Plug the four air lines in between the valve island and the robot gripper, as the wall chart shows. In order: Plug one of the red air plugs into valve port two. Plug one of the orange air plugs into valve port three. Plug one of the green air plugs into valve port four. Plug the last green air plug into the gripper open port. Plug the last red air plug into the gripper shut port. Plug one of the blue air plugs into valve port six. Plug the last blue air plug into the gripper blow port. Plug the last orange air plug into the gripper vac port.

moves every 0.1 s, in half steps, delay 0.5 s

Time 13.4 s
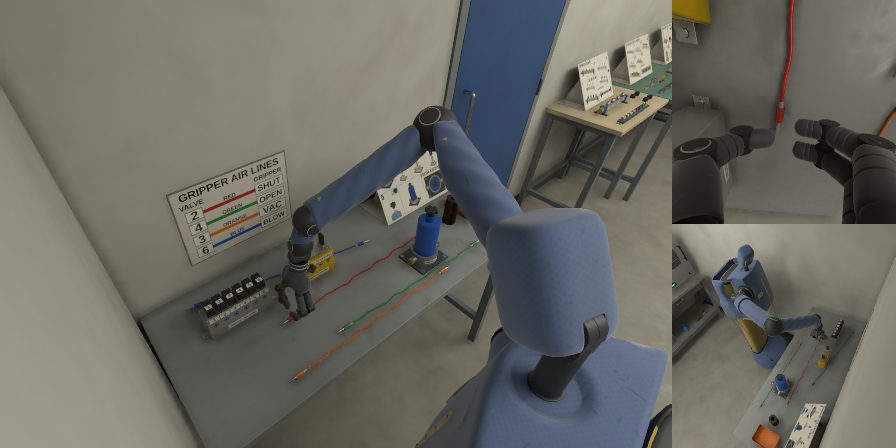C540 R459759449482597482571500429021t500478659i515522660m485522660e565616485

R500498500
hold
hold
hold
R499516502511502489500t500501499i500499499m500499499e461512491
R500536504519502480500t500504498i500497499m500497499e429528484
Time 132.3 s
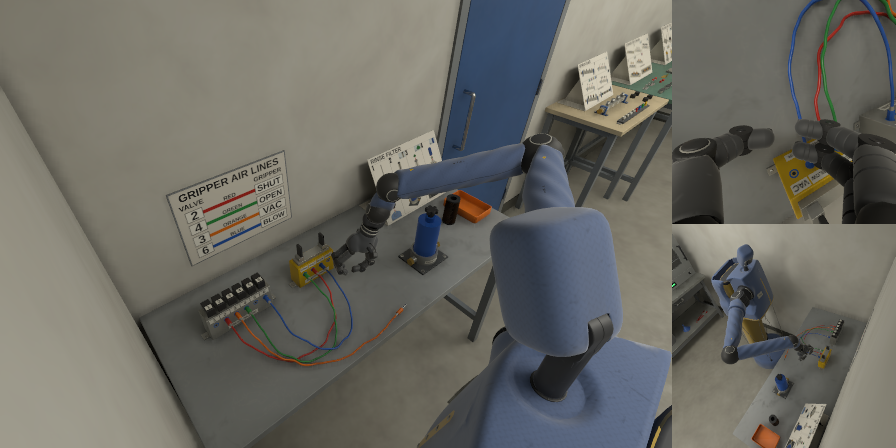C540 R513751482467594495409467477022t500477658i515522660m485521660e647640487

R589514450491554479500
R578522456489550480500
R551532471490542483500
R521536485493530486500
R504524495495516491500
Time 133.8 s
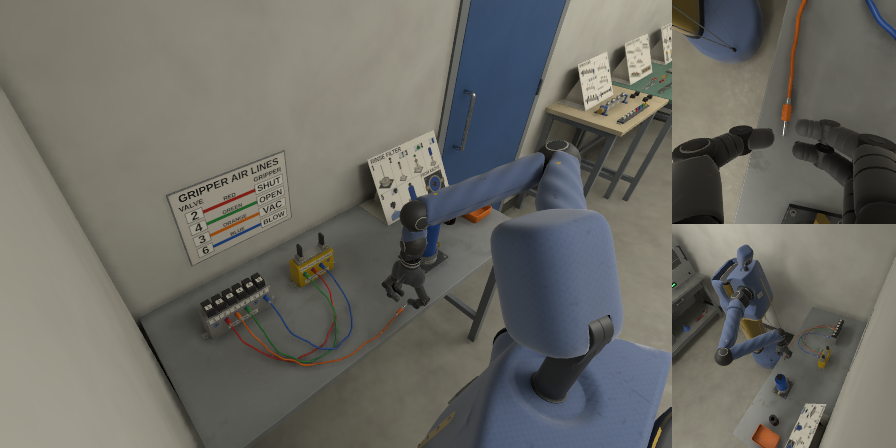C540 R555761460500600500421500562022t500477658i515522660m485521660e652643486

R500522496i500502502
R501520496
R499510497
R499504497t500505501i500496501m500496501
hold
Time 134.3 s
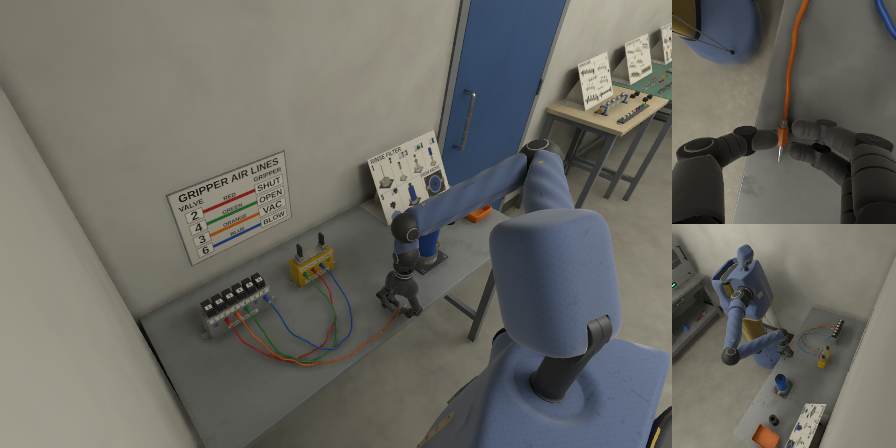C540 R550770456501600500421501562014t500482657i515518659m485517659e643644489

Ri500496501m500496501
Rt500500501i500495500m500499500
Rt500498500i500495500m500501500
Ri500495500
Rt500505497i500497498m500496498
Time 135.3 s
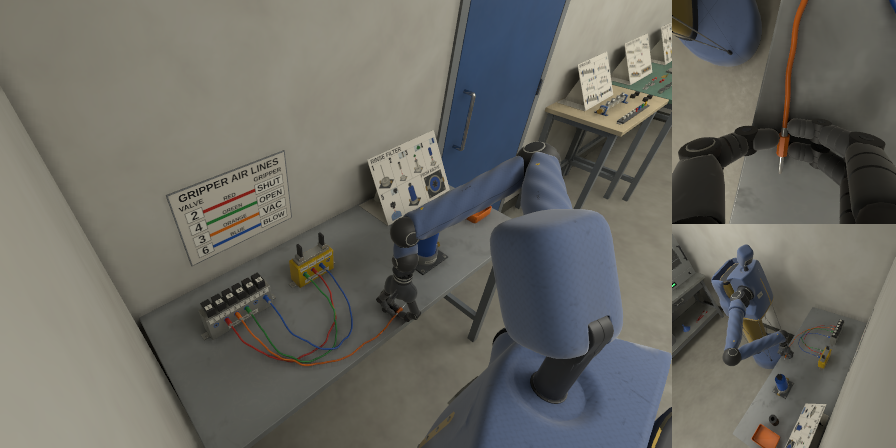C540 R549773456500600500421500562009t500483658i515512659m485516659e642646489

Rt500514492
R501498496
R501482496
R501460498502498501500e517482494
R499434497504482506500e536478486
R496420499506464511500e554480479
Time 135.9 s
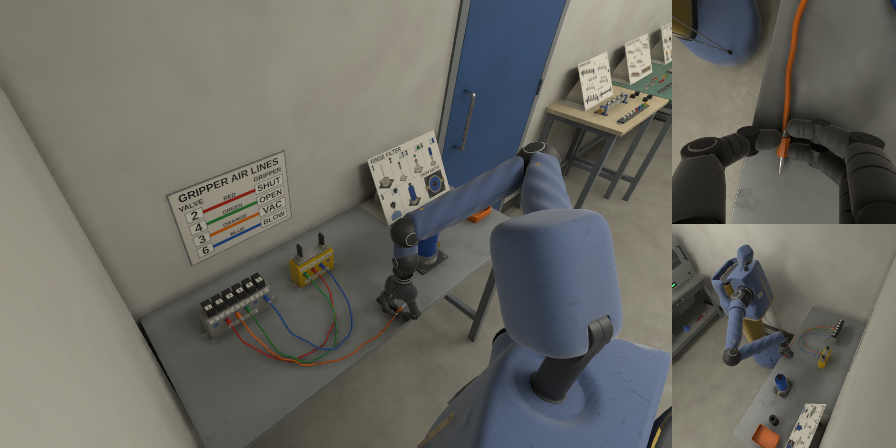C540 R549774456500600500421500562005t500486657i515512658m485514658e642646489

R478430513509452515500
R455450527510446519500
R431474543507444520500
R418488553505446519500
R414494558503446520500e503506499
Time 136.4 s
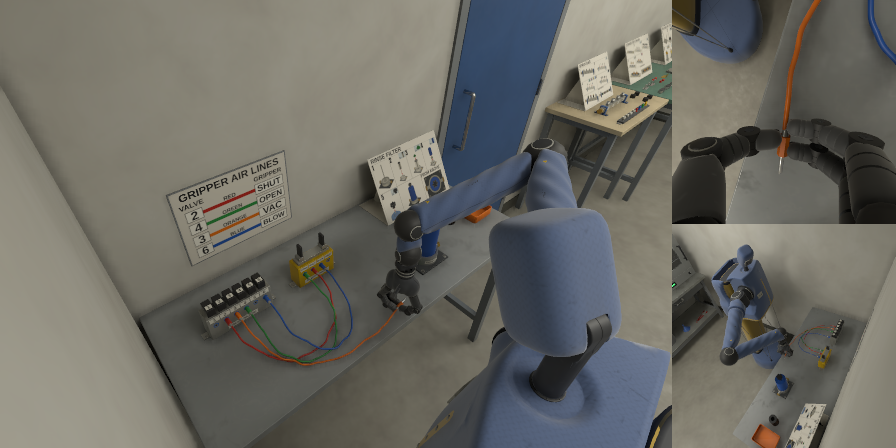C540 R549761456495600503414495550005t500486657i515512659m485514659e649641487

R414494558502444522500e500504500
R414492558499444523500e492508503
R414492558497446525500e480510507
R418498558495448524500e470506511
R426504556494450521500
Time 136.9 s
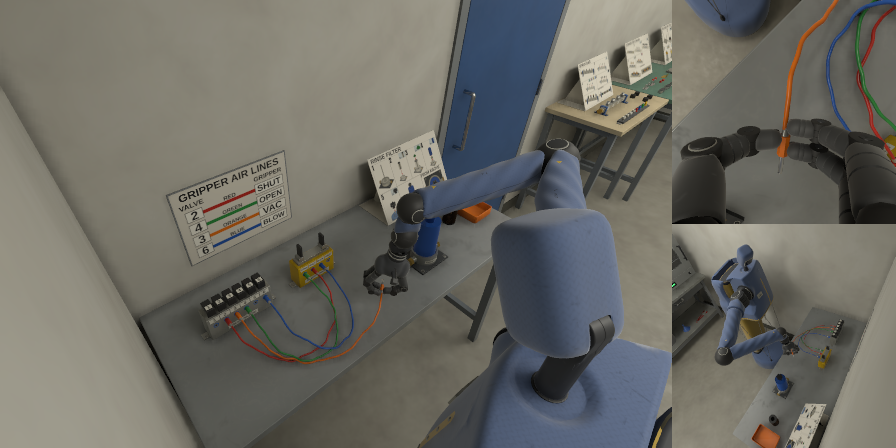C540 R530755468477597500403477501005t500486657i515512659m485514659e652642486

R440518551493456517500
R459528544492464514500
R471524536496474511500
R478516528497486507500
R488504514499494504500
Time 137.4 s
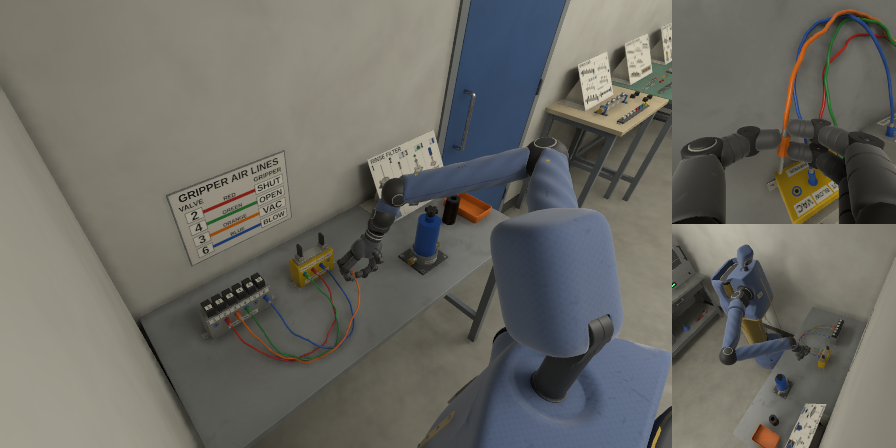C540 R507754484463591481420458456005t500486657i515512659m485514659e643642489

hold
hold
R499498497
R498498499
R494498504e490496503
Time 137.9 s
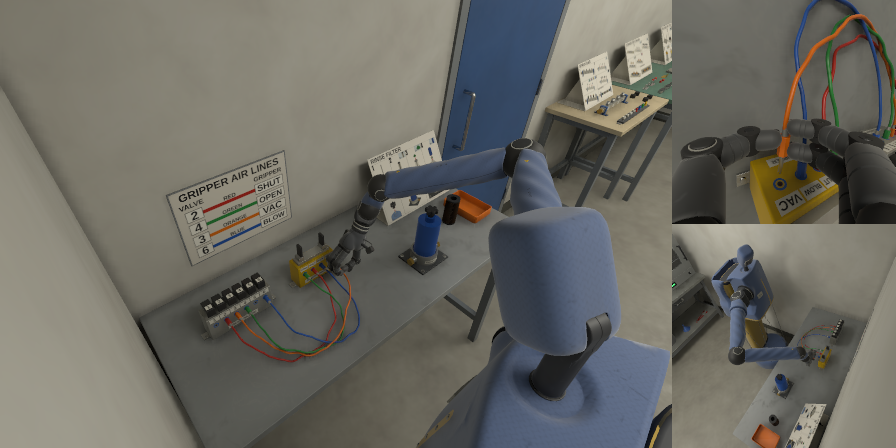C540 R499760493461587468435450443005t500486657i515512659m485514659e633644492

R491496511
R488496513
R488496513500502500500
R488496513
R489496511501502498500
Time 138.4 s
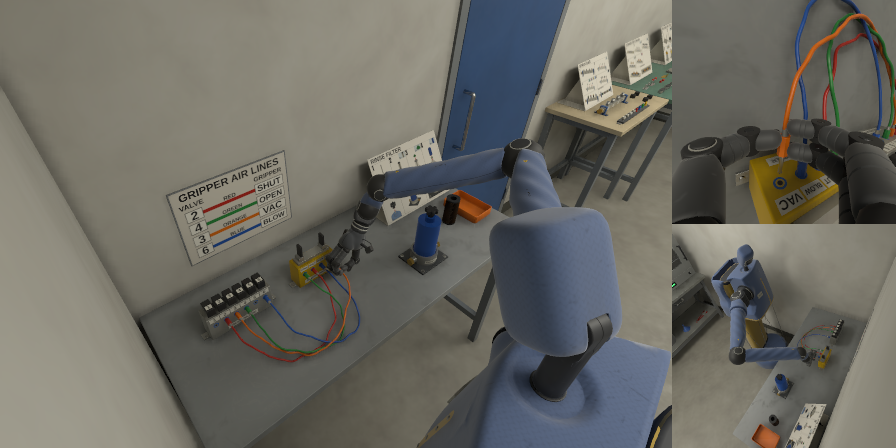C540 R499760493461587468435450443005t500486657i515512659m485514659e633644492

R493498506
hold
hold
R496498505
R491498511
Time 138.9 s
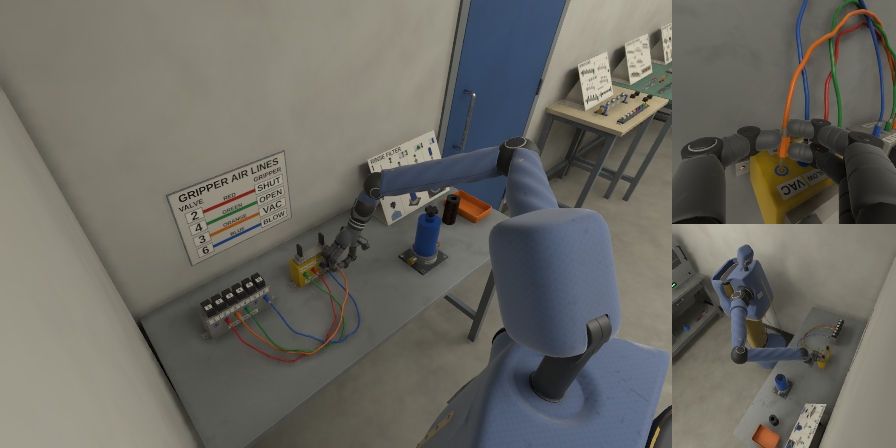C540 R496759497461587469434450444005t500486657i515512659m485515659e628643493

R487498516500500500500
R487500516502496501500
R485498520503492503500
R484500524503492503500
R487500516
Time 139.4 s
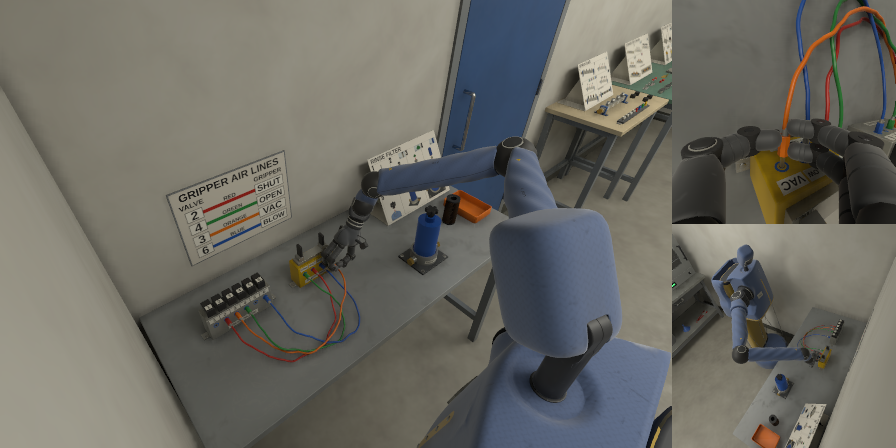C540 R494759498461587469434450444005t500486657i515512659m485515659e626643493

R494498510502498501500
R494498509
hold
R495498507
R499498502
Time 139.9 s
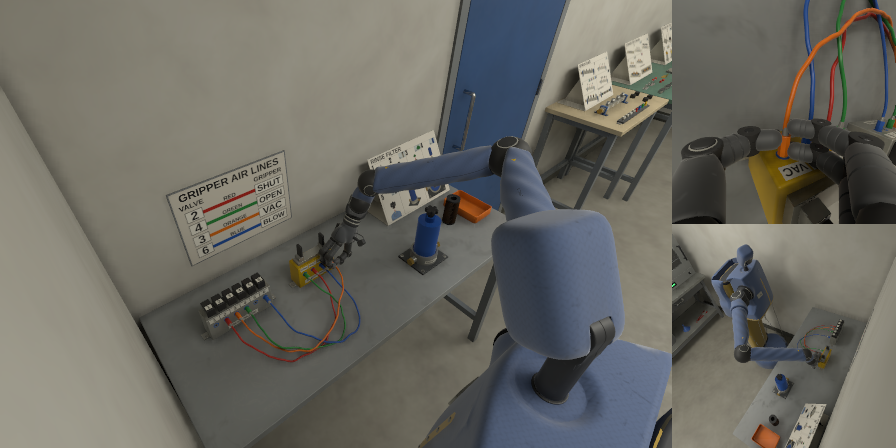C540 R492760501461587468438450439005t500486657i515513659m485515659e623643493

R503498497500500500500e498494499
Re500498500
Rt500514492i500487493m500486494
Rt500509495i500492496m500491496
Rt500499500i500501499m500500499
R501500498t500492502i500508500m500506500
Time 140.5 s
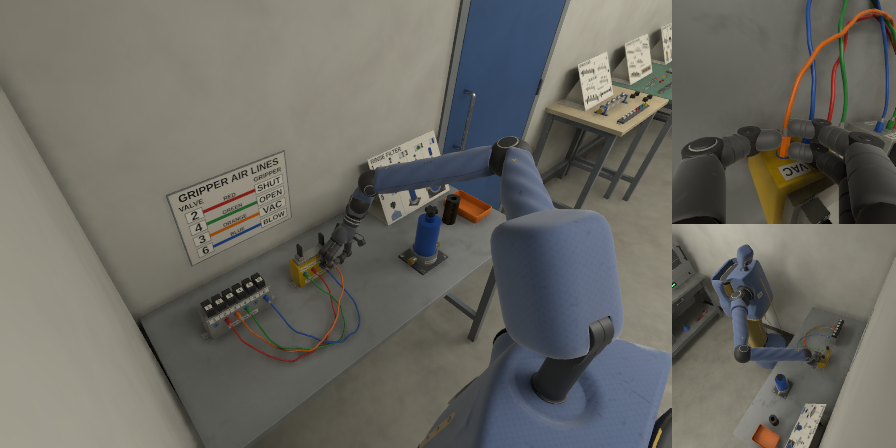C540 R493760501461587469439450439005t500486657i515513659m485515659e624643493

Rt500490502i500508500m500506500
Ri500507501m500506501
Rt500497500i500503500
hold
Ri500499500
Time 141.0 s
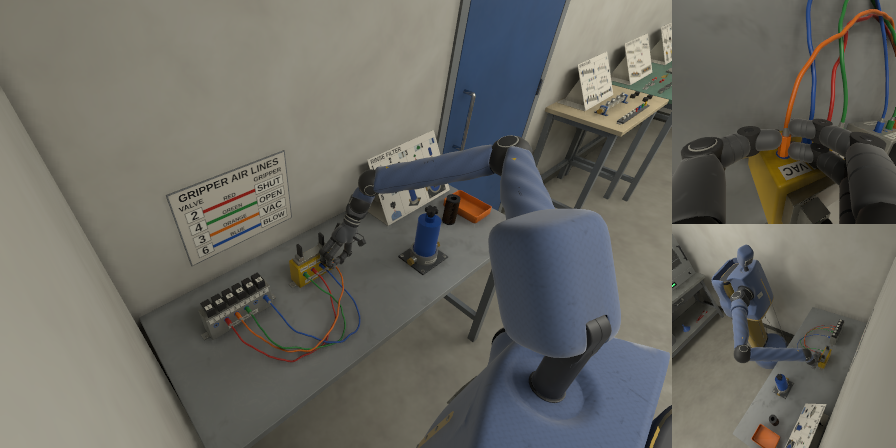C540 R493760502461587469438450439010t500484657i515516659m485517659e624643493

Rm500501501
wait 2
R507480503m500499500
R517462505
R531452493505500493500
R542446476510500487500m500499499e518462492
R551432465516500481500
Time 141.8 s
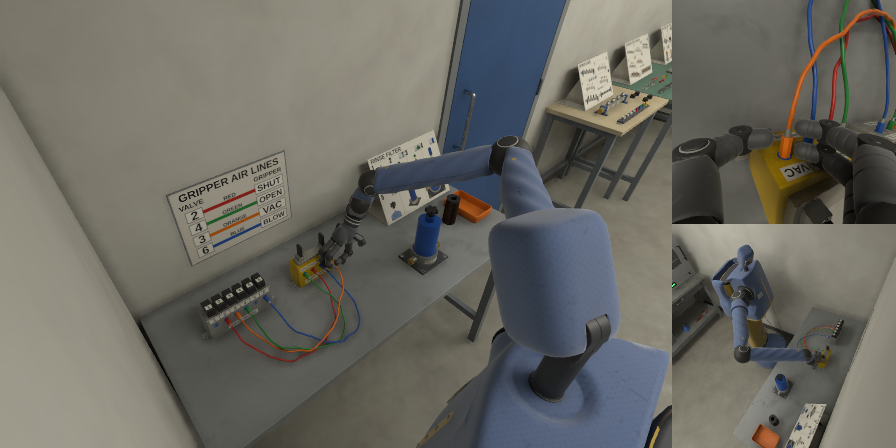C540 R493760501461587469438450439023t500477658i515521660m485523661e624643493

R558418459519500475500
R561406456520500471500
R563400456522500468500e498430488
R565398457522500468500e488424487
R560404459521500470500e482426486
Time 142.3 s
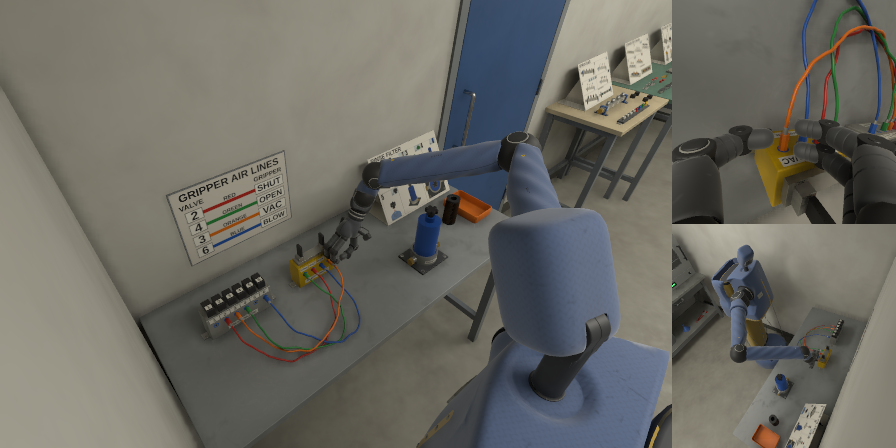C540 R501749500466590473435457437022t500477658i515521660m485522660e632635491

R546424467517500474500
R531448478510500480500e478450491
R517474490505500487500e481466494
hold
hold
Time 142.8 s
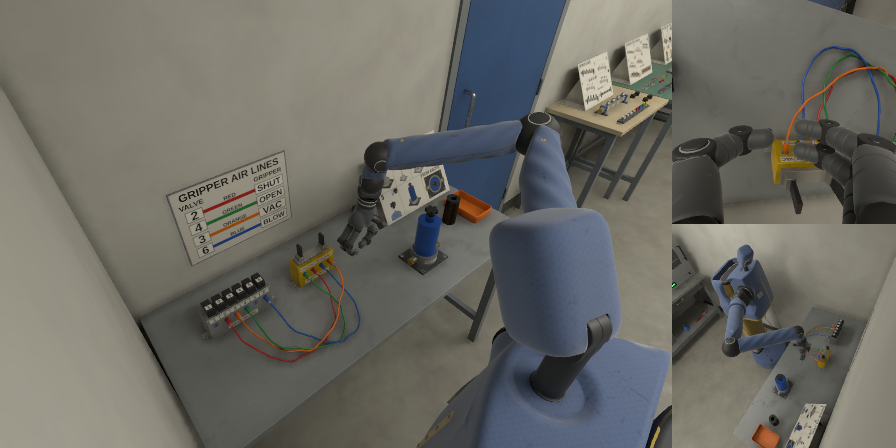C540 R518724489489599493428487432022t500477658i515521660m485522660e634617487

hold
hold
hold
R500496494
hold
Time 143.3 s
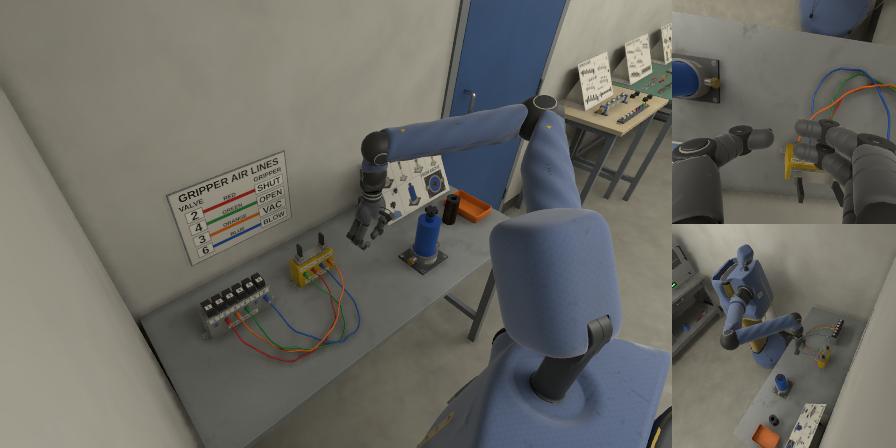C540 R524715486500600500427500431022t500477658i515521660m485522660e631610485

hold
hold
hold
hold
hold
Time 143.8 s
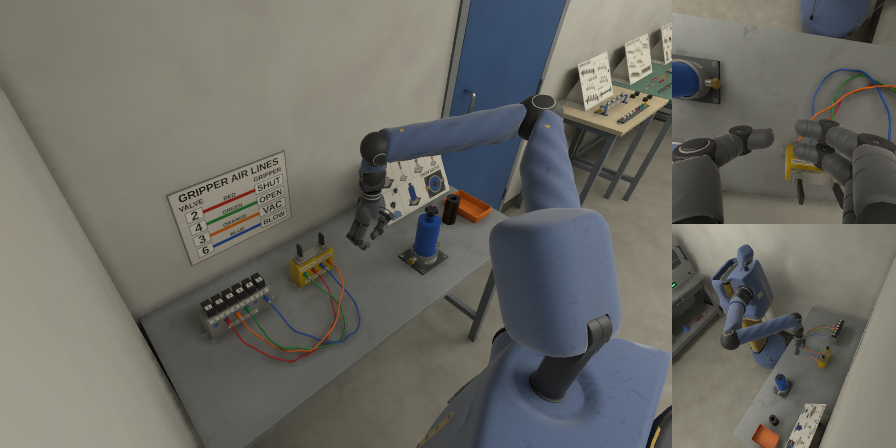C540 R524715486500600500427500431022t500477658i515521660m485522660e630610485

hold
hold
hold
hold
hold
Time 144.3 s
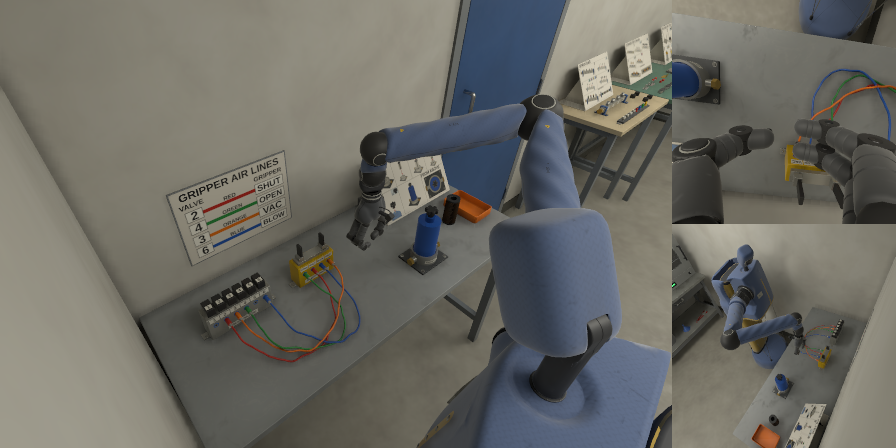C540 R524715486500600500427500431022t500477658i515521660m485522660e630610485

hold
hold
hold
hold
hold
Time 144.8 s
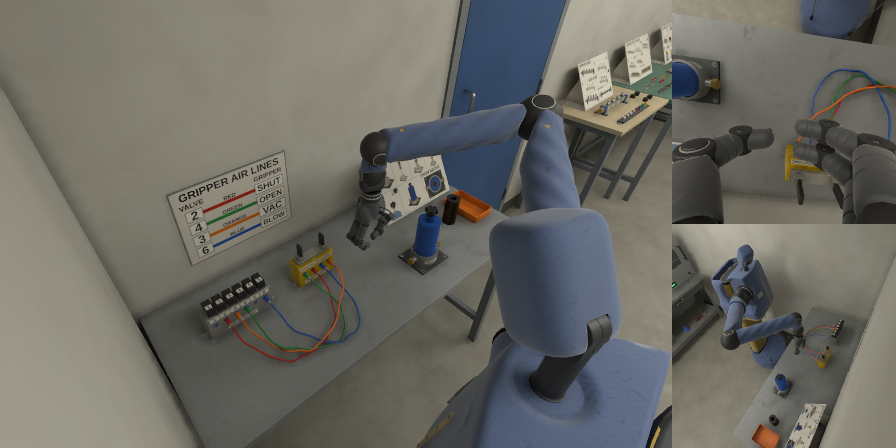C540 R524715486500600500427500431022t500477658i515521660m485522660e630610485

done
